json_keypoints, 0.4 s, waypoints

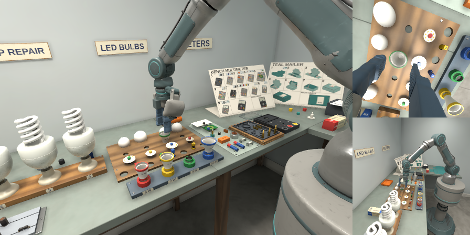R 551 237 79, -1 0 -100, -100 -3 1, 58. Base. Camera -42 502 385, 82 -43 -37, -48 -87 -6
{"arm": {"points": [551.5, 237.4, 199.0, 589.9, 238.2, 78.7, 511.6, 235.9, 79.2]}, "base": [0.0, 0.0, 0.000]}

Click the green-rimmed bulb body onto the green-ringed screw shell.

{"arm": {"points": [562.6, 233.1, 183.2, 602.1, 233.4, 63.3, 523.9, 232.9, 63.1]}}
